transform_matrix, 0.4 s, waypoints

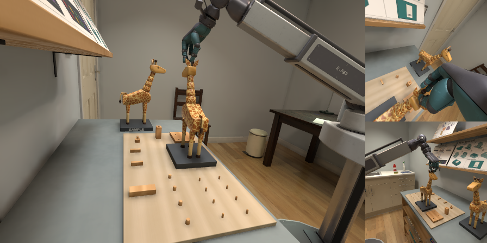R 763 -20 382, -2 19 -98, 71 -69 -14, 14, tips 15 33 122, 24 62 123, 6 62 123, -9 31 76, -18 31 67. Camera 732 745 354, 4 -96 -28, -99 -7 10
matrix: 0.706 0.708 -0.017 0.763 0.697 -0.692 0.187 -0.020 0.121 -0.144 -0.982 0.382; gripper: 0.014; thumb: 0.015 0.033 0.122; index: 0.024 0.062 0.123; middle: 0.006 0.062 0.123; ring: -0.009 0.031 0.076; little: -0.018 0.031 0.067

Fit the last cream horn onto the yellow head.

matrix: 0.707 0.707 -0.017 0.754 0.697 -0.692 0.187 -0.022 0.121 -0.144 -0.982 0.407; gripper: 0.026; thumb: 0.015 0.026 0.122; index: 0.024 0.070 0.123; middle: 0.006 0.069 0.123; ring: -0.009 0.031 0.078; little: -0.018 0.032 0.070
